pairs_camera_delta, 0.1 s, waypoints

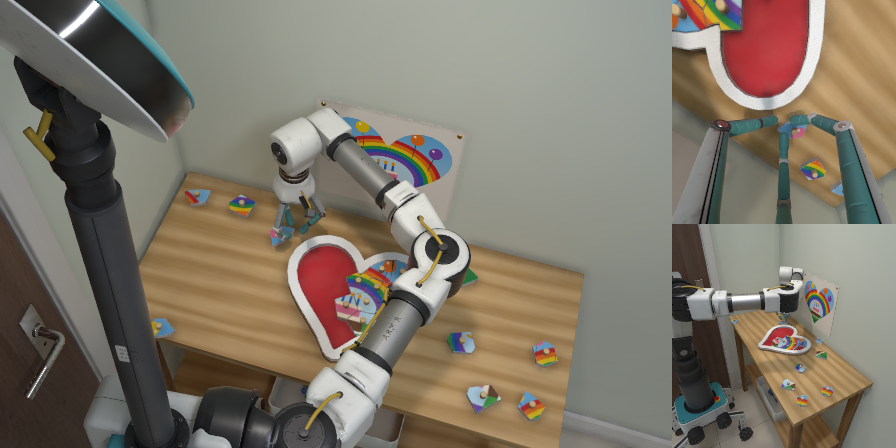R -92 10 1707, -5 55 84, -99 -10 1, 22, tips 0 -17 200, 15 9 200, -15 9 200. Base. Camera 1472, 2 -57 -82

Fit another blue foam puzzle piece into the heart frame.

position x=-30 y=-12 z=+17 rotation rx=+0.5 ry=-0.4 rz=+0.6 grip=+1 thumb thumb_x=+0 thumb_y=+0 thumb_z=+0 index index_x=+0 index_y=+0 index_z=+0 middle middle_x=+0 middle_y=+0 middle_z=+0 | base forward=+0 left=-1 turn_left=+0.0
